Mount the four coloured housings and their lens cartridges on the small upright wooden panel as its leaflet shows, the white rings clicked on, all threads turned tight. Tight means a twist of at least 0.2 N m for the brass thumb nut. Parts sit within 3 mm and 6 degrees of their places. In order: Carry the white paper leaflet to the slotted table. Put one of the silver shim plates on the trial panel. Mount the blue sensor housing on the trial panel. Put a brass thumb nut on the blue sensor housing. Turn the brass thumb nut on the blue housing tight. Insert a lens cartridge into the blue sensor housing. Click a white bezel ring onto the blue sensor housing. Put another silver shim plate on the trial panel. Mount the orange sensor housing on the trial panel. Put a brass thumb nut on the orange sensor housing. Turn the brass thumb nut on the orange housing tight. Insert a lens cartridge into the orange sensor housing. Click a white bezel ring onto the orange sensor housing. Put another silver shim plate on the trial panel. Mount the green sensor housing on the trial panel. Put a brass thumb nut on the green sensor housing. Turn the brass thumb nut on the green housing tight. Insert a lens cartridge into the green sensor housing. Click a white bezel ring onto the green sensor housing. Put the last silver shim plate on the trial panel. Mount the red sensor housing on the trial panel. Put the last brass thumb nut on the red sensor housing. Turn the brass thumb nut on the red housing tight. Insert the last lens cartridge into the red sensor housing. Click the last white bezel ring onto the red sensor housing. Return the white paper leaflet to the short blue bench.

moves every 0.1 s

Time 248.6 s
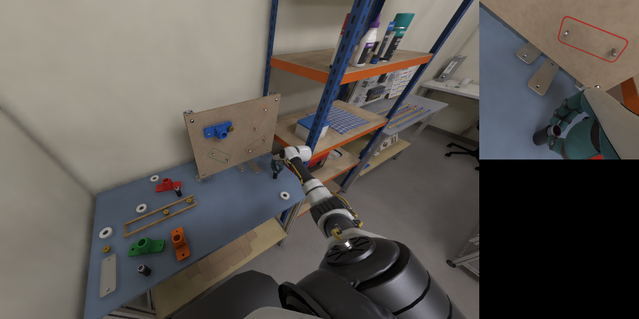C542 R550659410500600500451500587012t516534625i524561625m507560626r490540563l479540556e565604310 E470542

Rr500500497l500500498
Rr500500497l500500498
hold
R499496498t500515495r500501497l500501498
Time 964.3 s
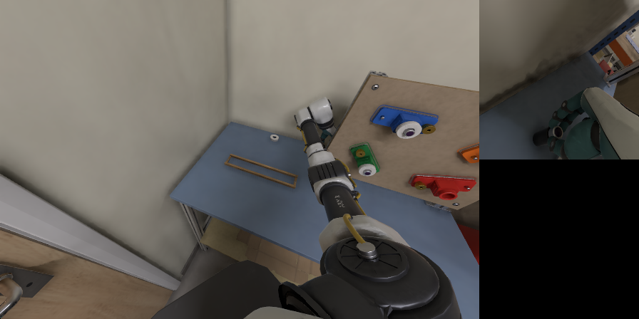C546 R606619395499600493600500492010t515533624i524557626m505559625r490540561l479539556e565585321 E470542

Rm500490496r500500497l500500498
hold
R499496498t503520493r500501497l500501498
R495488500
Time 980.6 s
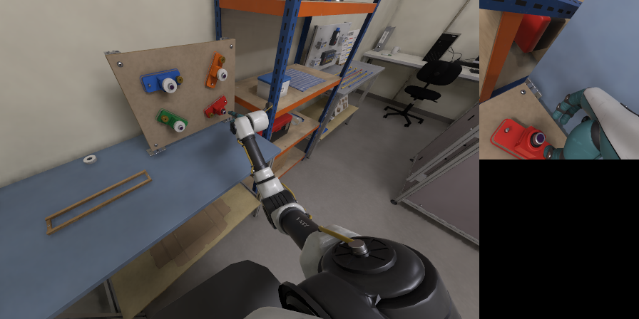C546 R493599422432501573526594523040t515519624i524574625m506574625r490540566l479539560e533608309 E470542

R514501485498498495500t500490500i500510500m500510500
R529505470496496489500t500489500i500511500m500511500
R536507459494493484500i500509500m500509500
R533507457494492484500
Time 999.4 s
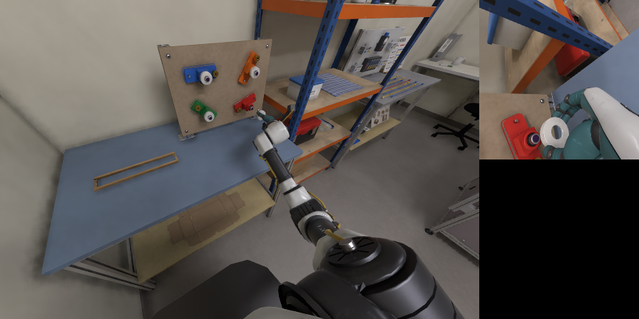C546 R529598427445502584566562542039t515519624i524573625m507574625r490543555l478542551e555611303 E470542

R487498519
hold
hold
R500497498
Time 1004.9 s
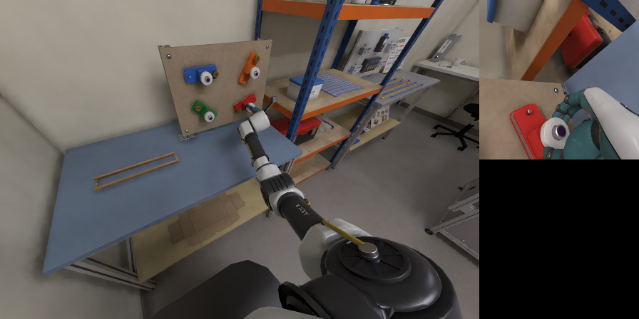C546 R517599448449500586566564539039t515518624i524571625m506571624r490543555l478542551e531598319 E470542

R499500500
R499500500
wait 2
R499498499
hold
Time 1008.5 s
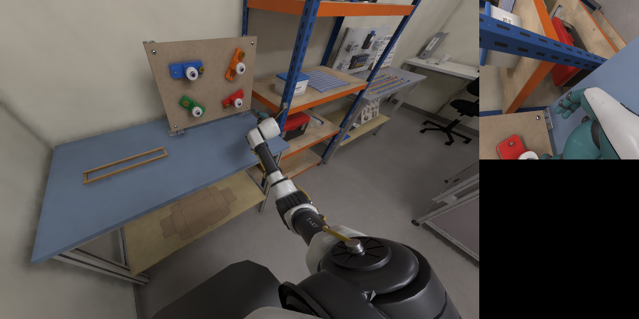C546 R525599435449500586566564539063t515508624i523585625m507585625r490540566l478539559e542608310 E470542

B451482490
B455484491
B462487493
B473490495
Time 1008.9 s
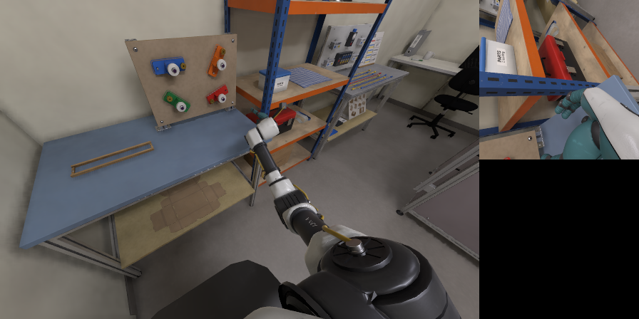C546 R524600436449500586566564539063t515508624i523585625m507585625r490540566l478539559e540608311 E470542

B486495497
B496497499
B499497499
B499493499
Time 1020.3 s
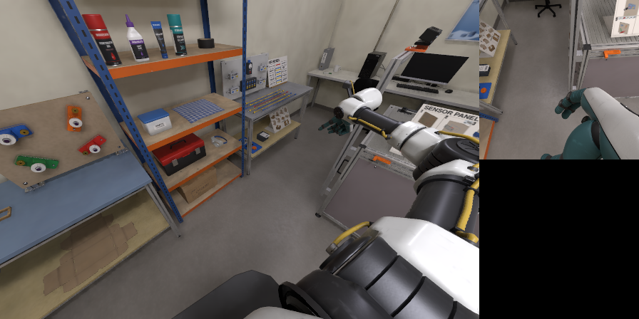C542 R599593414450580533584536541063t515508624i523585625m507585625r490540566l478539559e601548304 E470542

R483473480487486493500
R477473480486485493500
R472475480486485494500
R468477480486484495500
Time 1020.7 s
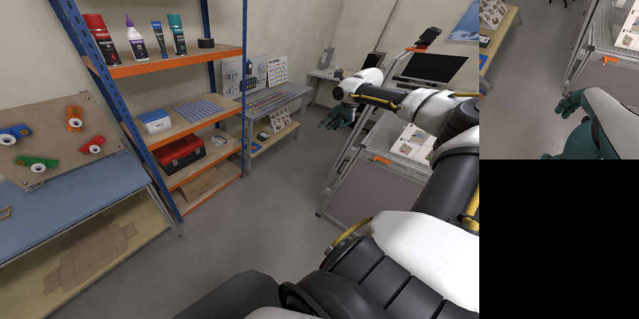C542 R591584406453588508578537551063t515508624i523585625m507585625r490540566l478539559e597529306 E470542

R464480481486484496500
R463484481486485496500
R462486482487486496500
R463490483488487497500
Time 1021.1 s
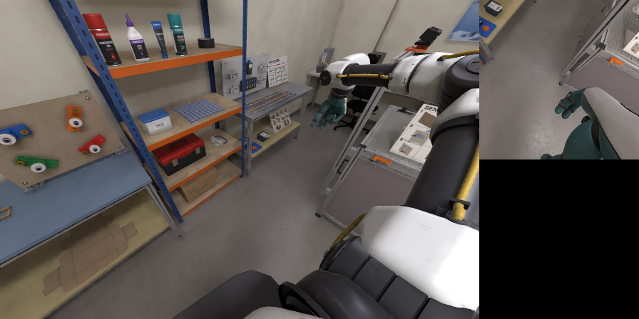C542 R577579399459589483569543558063t515508624i523585625m507585625r490540566l478539559e587514310 E470542

R466492485490489498500
R470494486491491499500
R476495488493492500500
R482496490495494500500
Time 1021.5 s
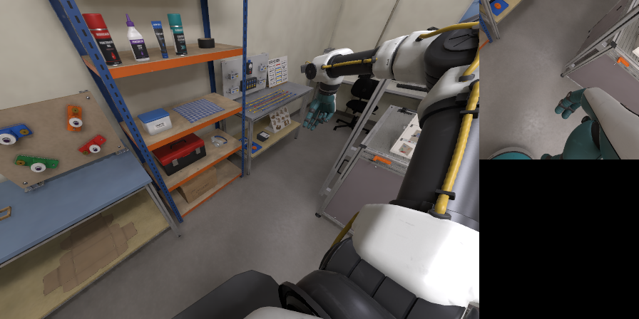C542 R567577394463587468562549561063t515508624i523585625m507585625r490540566l478539559e578506313 E470542

R489497493497497500500
R495498496498499500500
R498498498
hold
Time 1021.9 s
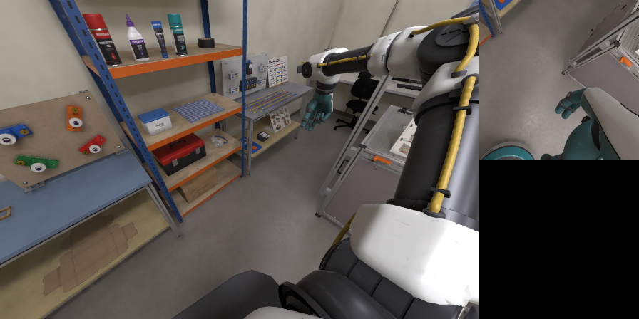C542 R564577393464586465561550561063t515508624i523585625m507585625r490540566l478539559e575504313 E470542

hold
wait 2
B499498500
B498496500
B498494500
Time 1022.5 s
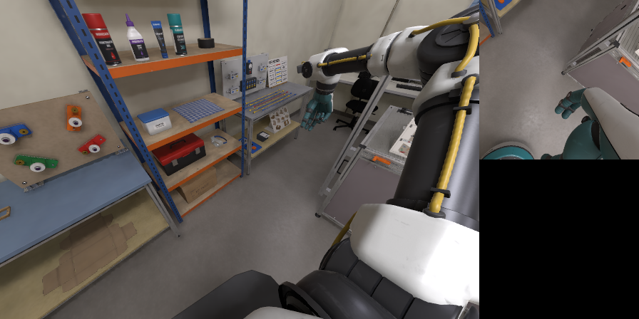C542 R565577393464586465561550561063t515508624i523585625m507585625r490540566l478539559e575504313 E470542

B498492500
B497490500
B496489500
B495487500
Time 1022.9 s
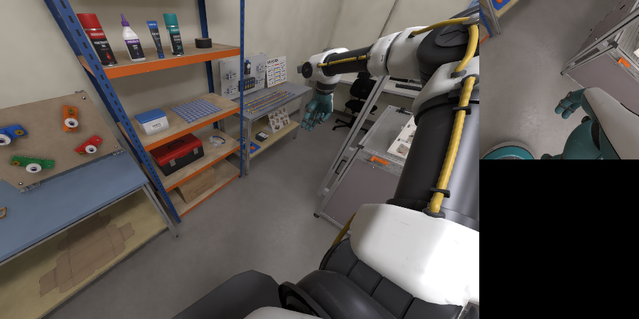C542 R565577393464586465561550561063t515508624i523585625m507585625r490540566l478539559e575504313 E470542

B494485500
B494483500
B493482500
B493480500
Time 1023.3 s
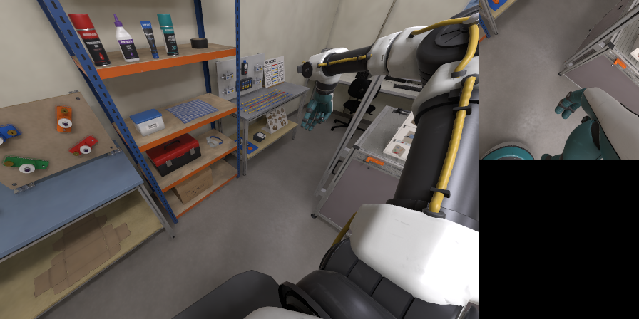C542 R565577393464586465561550561063t515508624i523585625m507585625r490540566l478539559e574504313 E470542

B492479501
B492477501
B491476500
B491474500
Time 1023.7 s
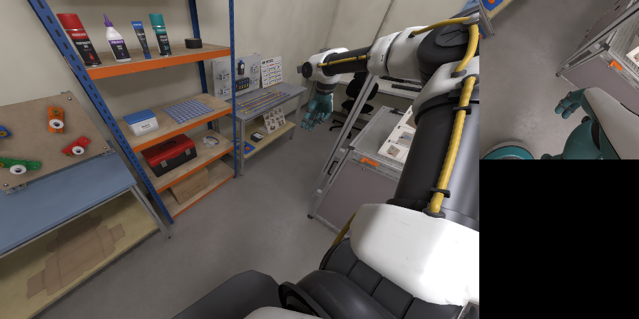C542 R565577393464586465561550561063t515508624i523585625m507585625r490540566l478539559e574504313 E470542

B490472500
B489471500
B489470500
B489469501
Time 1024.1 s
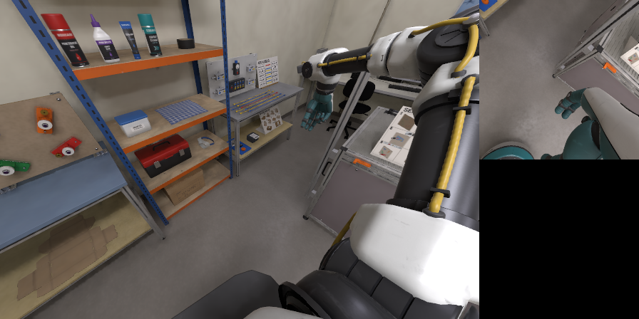C542 R565577393464586465561550561063t515508624i523585625m507585625r490540566l478539559e573504313 E470542

B488467501
B487466500
B487465500
B487464500
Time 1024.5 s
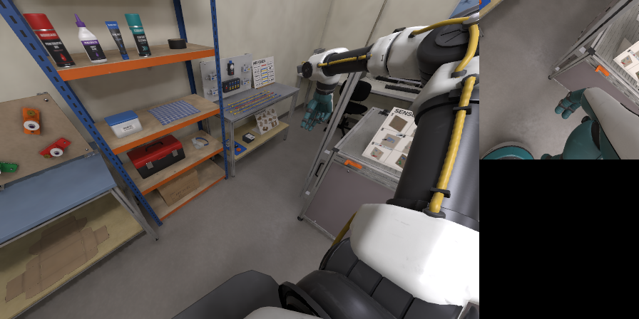C542 R565577393464586465561550561063t515508624i523585625m507585625r490540566l478539559e575504313 E470542

B487463500
B486462501
B486461501
B485460500
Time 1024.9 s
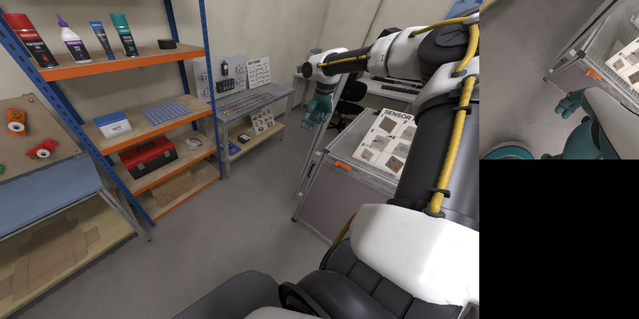C542 R565577393464586465561550561063t515508624i523585625m507585625r490540566l478539559e573504313 E470542

B485460500
B485459501
B485458500
B485458500
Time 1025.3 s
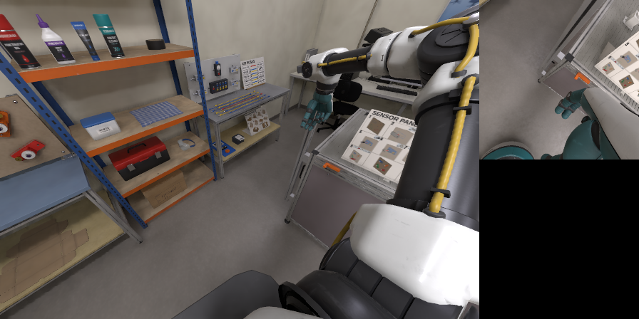C542 R565577393464586465561550561063t515508624i523585625m507585625r490540566l478539559e572504313 E470542

B484457500
B484457501
B484456501
B484456500
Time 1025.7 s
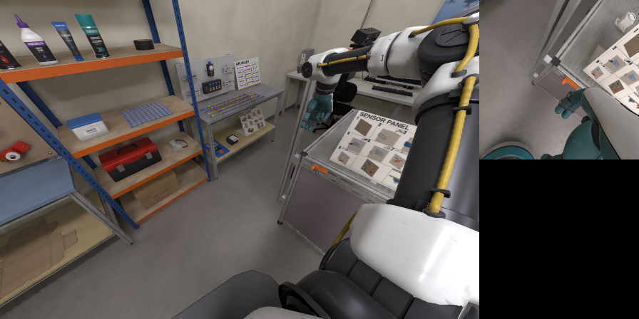C542 R565577393464586465561550561063t515508624i523585625m507585625r490540566l478539559e572504313 E470542

B484456500
B484456501
B484456501
B484456500
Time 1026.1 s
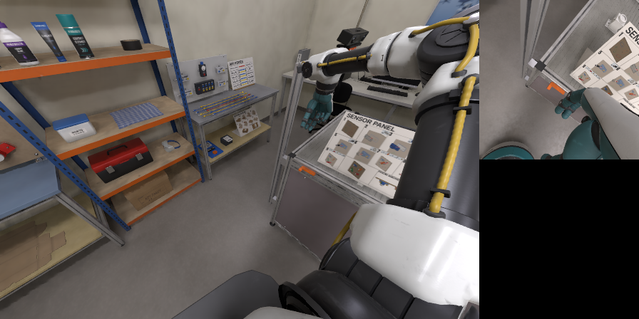C542 R564577393464586465561550561063t515508624i523585625m507585625r490540566l478539559e572504313 E470542

B484456500
B484457500
B484456501
B485457501
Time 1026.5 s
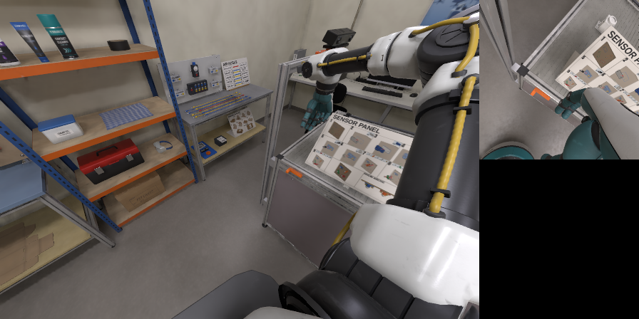C542 R564577393464586465561550561063t515508624i523585625m507585625r490540566l478539559e572504313 E470542

B485458500
B485458500
B485459500
B485460501
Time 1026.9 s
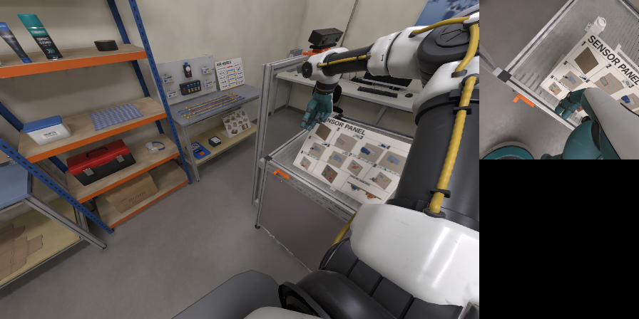C542 R564577393464586465561550561063t515508624i523585625m507585625r490540566l478539559e572504313 E470542

B485460501
B486461500
B486462500
B487463500
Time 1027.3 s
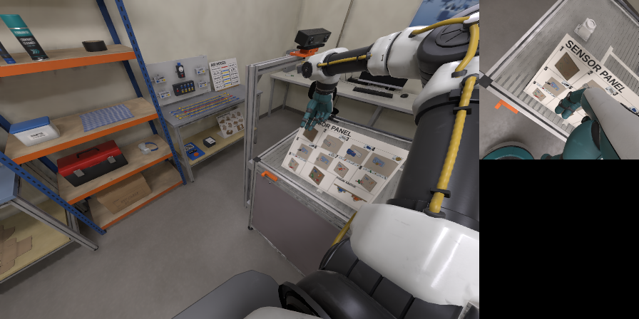C542 R564577393464586465561550561063t515508624i523585625m507585625r490540566l478539559e572504313 E470542

B487463501
B487465500
B487466500
B488468500
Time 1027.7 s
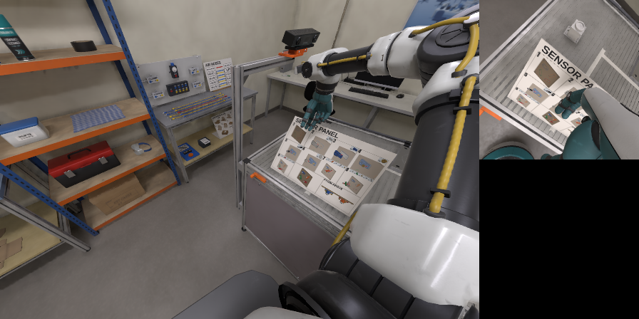C542 R564577393464586465561550561063t515508624i523585625m507585625r490540566l478539559e573504313 E470542

B489469501
B489470501
B489471500
B490473500
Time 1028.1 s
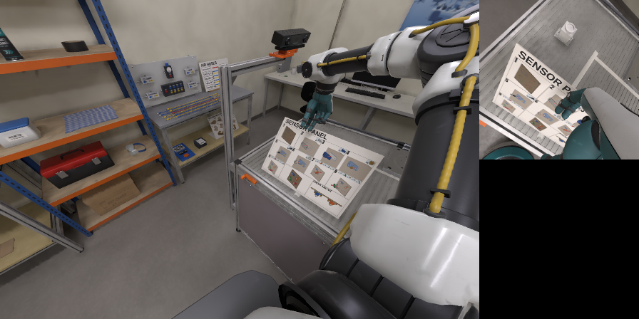C542 R564577393464586465561550561063t515508624i523585625m507585625r490540566l478539559e573504313 E470542

B491474500
B491475500
B492477500
B493479501
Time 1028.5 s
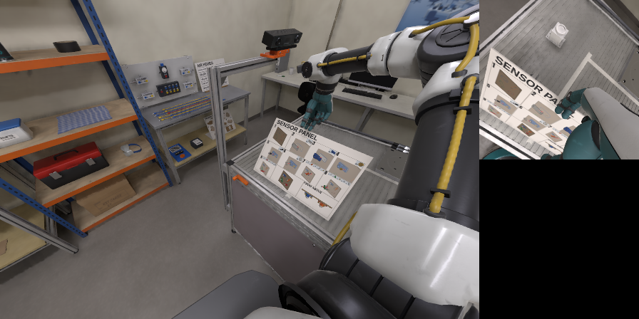C542 R564577393463586465561550561063t515508624i523585625m507585625r490540566l478539559e573504313 E470542

B493481500
B493482500
B494484500
B495486500
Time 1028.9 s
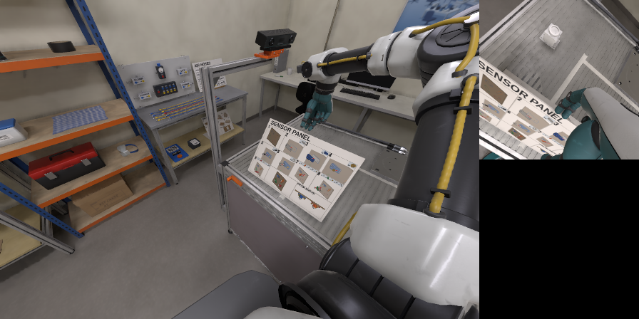C542 R564577393464586465561550561063t515508624i523585625m507585625r490540566l478539559e574504313 E470542

B495487500
B496489500
B497491500
B497493500
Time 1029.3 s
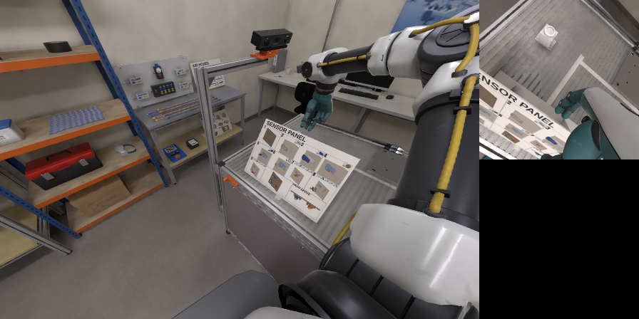C542 R564577393463586465561550561063t515508624i523585625m507585625r490540566l478539559e574504313 E470542

B498494501
hold
B499498500
hold
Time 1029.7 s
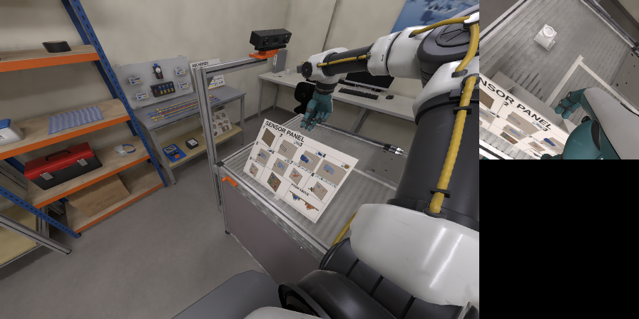C542 R564577393464586465561550561063t515508624i523585625m507585625r490540566l478539559e575504313 E470542

hold
hold
hold
R507511505t500507501i500494501m500495500
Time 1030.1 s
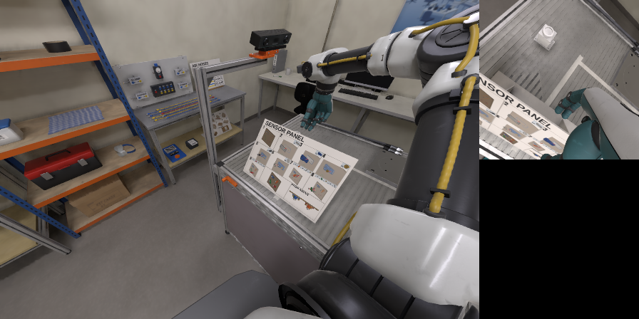C542 R565577393464586465561550561062t515508624i523585625m507585625r490540566l478539559e575504313 E470542

R513523510499501499500
R508529505i500495500m500495500
R497525497t500499500i500500499m500499500
R491520491t500507499i500496499m500495499r500500499l501500499
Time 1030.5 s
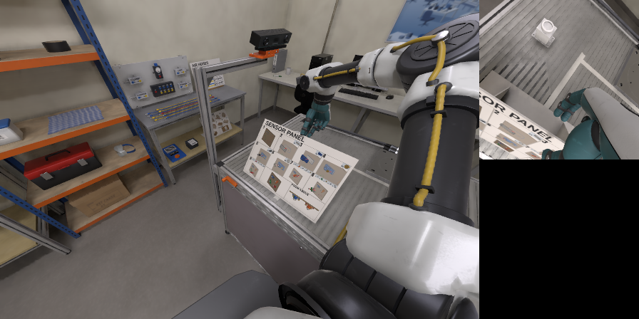C542 R567588394464586464562551560051t515514625i523580625m507580625r490540566l478539559e573508317 E470542

R492515490t500502500i500498500m500498500r500500501l501500500
R494511491t500508499i500495500m500495499r500500499l500500499
R495508493t499498500i500500501m500501500r500500501l500500501
R497504496i500501500m500501500
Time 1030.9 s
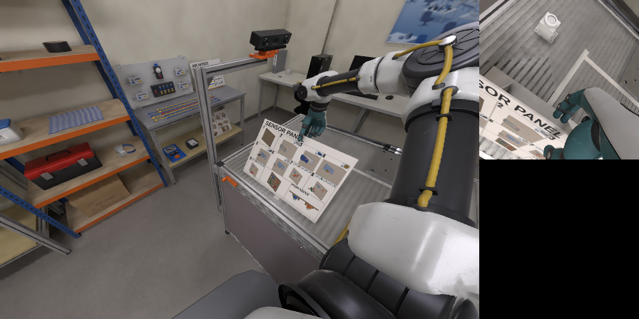C542 R564593392464586465562550560043t515518624i523577626m507577625r490540566l479539559e576510317 E470542

R498501498
Rt500499500
hold
hold
Rt500505500i500495500m500495500
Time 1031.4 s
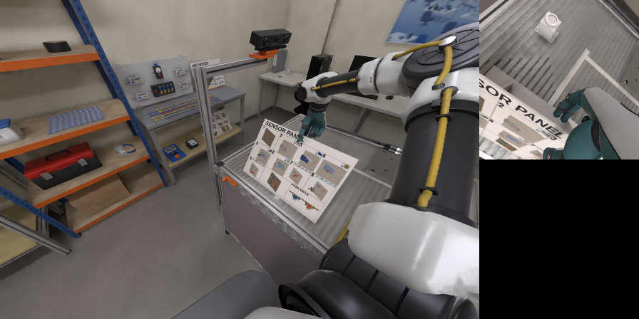C542 R564593392464586465562550560046t515516624i523578625m507578625r490540566l479539560e576510316 E470542

hold
Rt500505500i500495500m500495500
Rt500504500i500496500m500495500
Rt500504500i500496500m500495500
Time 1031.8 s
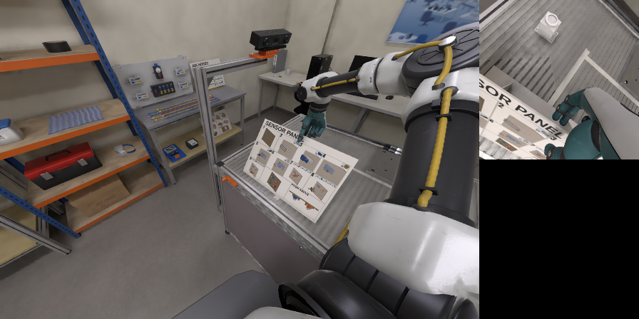C542 R564593392464586465562550560033t515522624i523571625m507571625r490540566l479539560e576510316 E470542

Rt500504500i500496500m500495500
Rt500504500i500496500m500495500
Rt500504500i500496500m500495500
Rt500504500i500496500m500495500
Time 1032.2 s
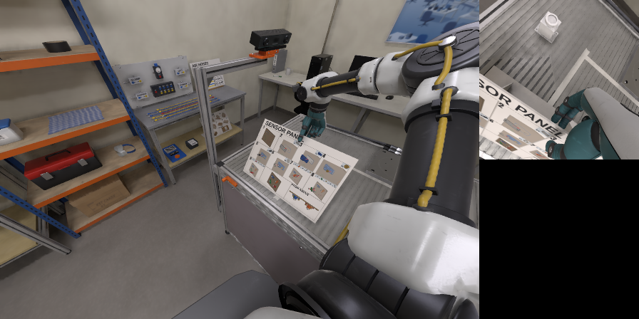C542 R564593392464586465562550560023t515527624i523566625m507564625r490540566l479539560e576510316 E470542

Rt500505500i500496500m500495500
Rt500505500i500496500m500495500
Rt500505500i500495500m500495500
Rt500505500i500495500m500495500
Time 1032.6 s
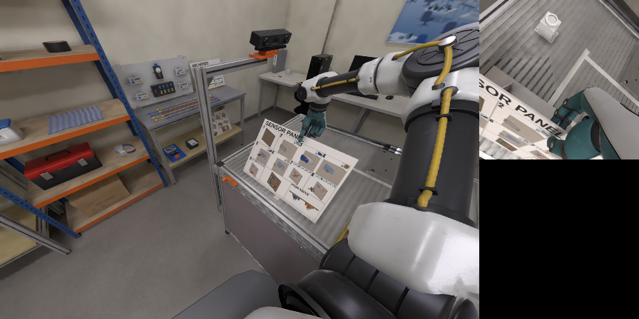C542 R564593392464586465562550560011t515533625i523560625m507558625r490540566l479539560e576510316 E470542

Rt500505500i500495500m500495500
Rt500505500i500495500m500495500
Rt500505500i500495500m500495500
Rt500503500i500495500
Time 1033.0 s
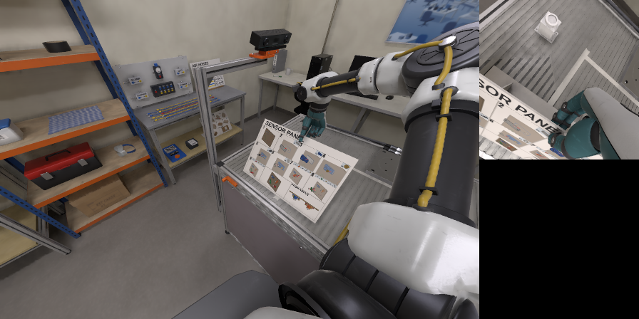C542 R564593392464586465562550560001t515537625i524554626m507553626r490540566l479539560e576510316 E470542

Rt500507498i500497499m499497498l500500499
Rt502521491i498492496m499491494r500500497l500500498
Rt504533483i497487493m498485490l501500497
Rt505535480i496484492m498482489r500500497
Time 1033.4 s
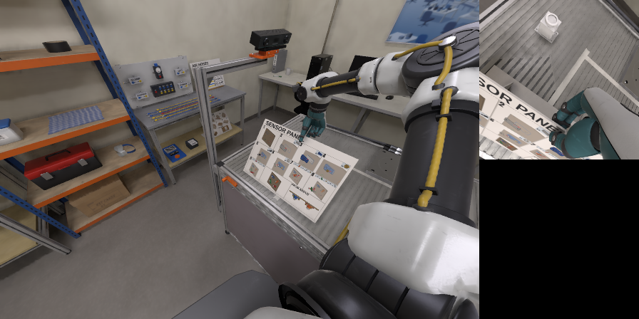C542 R564593392464586465562550560000t515540624i524552625m507552625r490540564l479539558e576510316 E470542

Rt505534481r500500497l501501497
Rr500500497
Rr500500497l500500498
Rr500500497l500500498
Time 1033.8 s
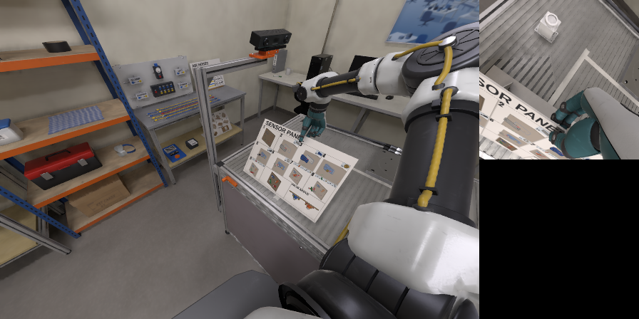C542 R564593392464586465562550560000t516540624i526552624m507552625r490540560l479539555e576510316 E470542

R499497498
R497494495r500501497l500501498
R494491492
R491487489
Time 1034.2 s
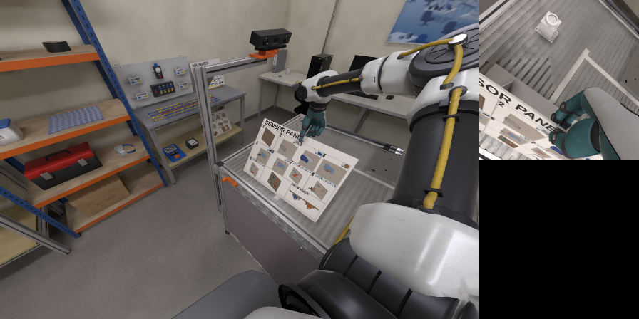C542 R563591390464586465562550560000t516540624i526552624m507552625r490541557l479540552e577509315 E470542

R490484488r499501499l500501499
R490479489500500501500
R492475490
R494473493r500502499l500501499
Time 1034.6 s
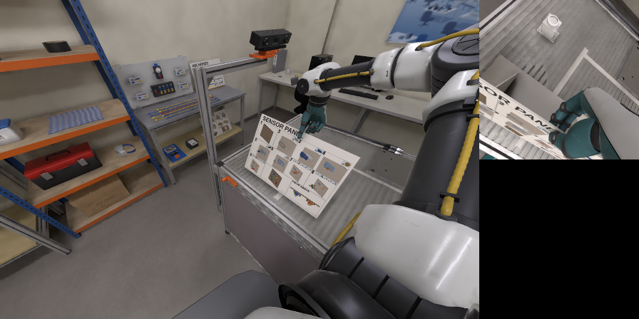C542 R560584387464586465562550560000t516540624i526552624m507552625r490542557l478541552e580507311 E470542

R497472495
R498472497
R499475498
R499483498
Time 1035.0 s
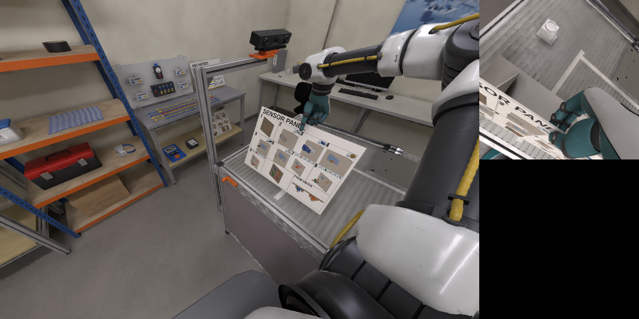C542 R559575387464586465562550560000t516540624i526552624m507552625r490543556l478542551e579503309 E470542

R499491498
hold
hold
hold
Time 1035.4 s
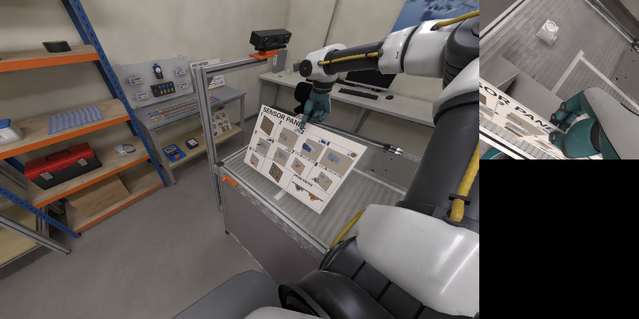C542 R559574387463586465562551560000t516540624i526552624m507552625r490543556l478542551e578502309 E470542

hold
hold
Ri494484492 B500505501
B500514502
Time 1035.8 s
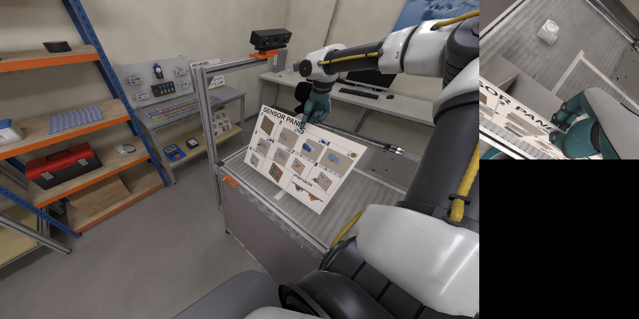C542 R559574387463586465562551560000t515540624i522552625m506552625r490543556l478542551e578502308 E470542

B500524504
B500534506
B500543507
R497497497 B500551508
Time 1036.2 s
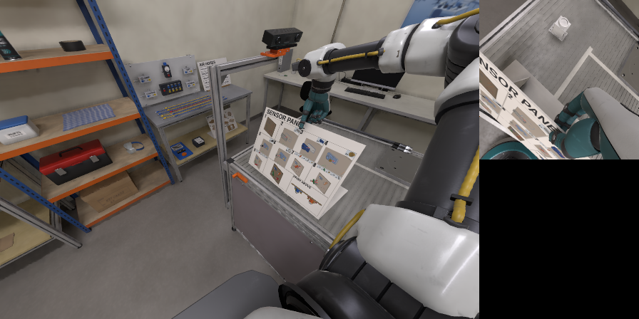C542 R558574386464586465562551560000t516540624i519553625m506551624r490543556l478542551e580501309 E470542

B500558509
B499563510
B499566511
B499569512
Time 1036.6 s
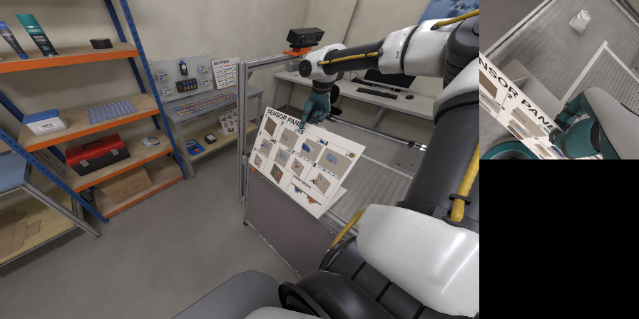C542 R559574387463586465562551560000t516540624i519553625m506551624r490543556l478542551e581502310 E470542

B500568511
B500568511
Rt503534481i500483492 B500566511
B499561510
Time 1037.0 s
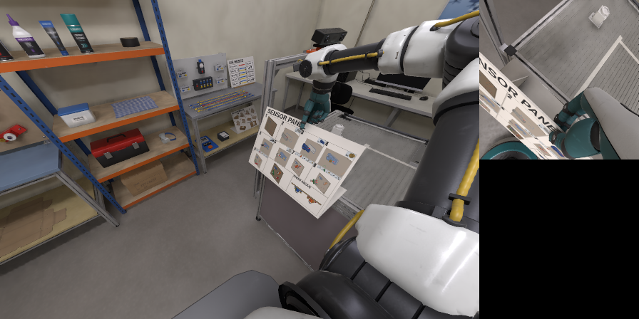C542 R559574387464586465562551560000t516540624i522553625m506551624r490543556l478542551e582502310 E470542

B499556509
B500549508
Ri497485493 B500542507
B500532505
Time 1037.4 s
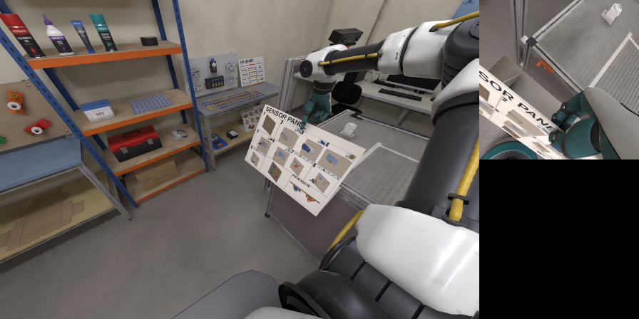C542 R560574387464586465562551560000t516540624i525552624m506551625r490543556l478542551e581502311 E470542

B500522504
Rt502535481i494487494 B500511502
B501504503
B504500508
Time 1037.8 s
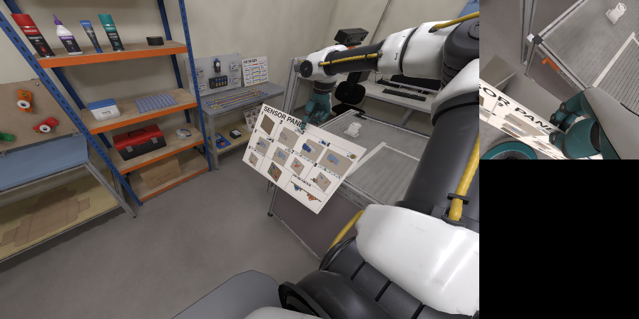C542 R560574387463586465562551560000t515539624i526551624m506552625r490543556l478542551e579503310 E470542

B508499517
B512499527
B516500537
B521500546
